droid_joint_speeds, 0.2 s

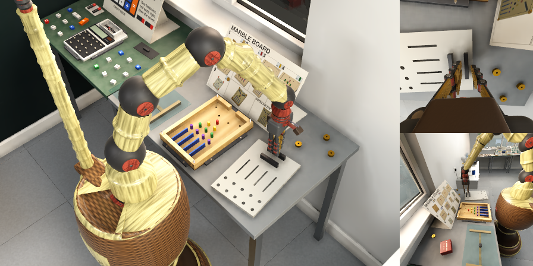R joints 22 20 33 92 1 35 -116, 547 -206 62, 0 1 -100, 100 5 1, 25. Torso joints 164. Camera -386 -840 1499, 42 48 -77, 71 -70 -5

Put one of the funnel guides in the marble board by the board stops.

[0.00, 0.10, 0.05, -0.04, 0.00, -0.10, -0.05, 1.00, 0.000]
